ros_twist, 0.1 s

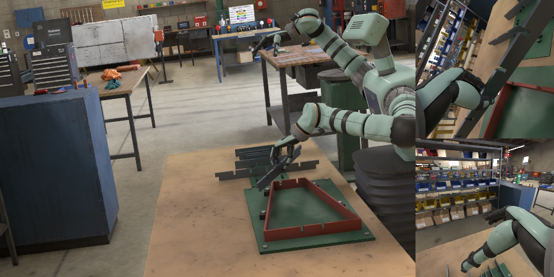R 504 -42 431, 54 51 -67, 75 -66 10, 81, tips 13 -10 103, 18 89 104, 3 90 105. L 501 319 102, 20 18 -96, -89 45 -10, 1, tips 13 -34 104, 17 -47 105, 3 -48 105. Base. Camera 587 1932 646, 8 -96 -25, -99 -5 -13

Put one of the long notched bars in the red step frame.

right_twist: {linear: {x: 0.000, y: 0.000, z: 0.000}, angular: {x: 0.00, y: 0.00, z: 0.00}}
right_gripper: {position: 0.081}
right_thumb: {thumb_x: 0.000, thumb_y: 0.000, thumb_z: 0.000}
right_index: {index_x: 0.000, index_y: 0.000, index_z: 0.000}
right_middle: {middle_x: 0.000, middle_y: 0.000, middle_z: 0.000}
left_twist: {linear: {x: -0.033, y: 0.128, z: 0.003}, angular: {x: 0.03, y: 0.01, z: 0.73}}
left_gripper: {position: 0.000}
left_thumb: {thumb_x: 0.000, thumb_y: 0.000, thumb_z: 0.000}
left_index: {index_x: 0.000, index_y: 0.000, index_z: 0.000}
left_middle: {middle_x: 0.000, middle_y: 0.000, middle_z: 0.000}
cmd_vel: {linear: {x: 0.000, y: 0.000}, angular: {z: 0.00}}
